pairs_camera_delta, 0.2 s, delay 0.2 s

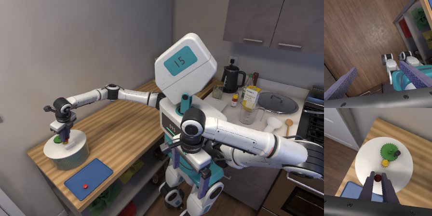R -543 170 1032, -29 71 65, 36 -55 76, 21. L 91 250 648, 2 82 57, -53 -48 70, 128. Base. Camera 919, -2 -82 -57

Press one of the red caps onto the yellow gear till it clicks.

R: position x=-21 y=-21 z=+26 rotation rx=+0.2 ry=-0.1 rz=+0.2 grip=-21 | base forward=+0 left=+0 turn_left=+0.0
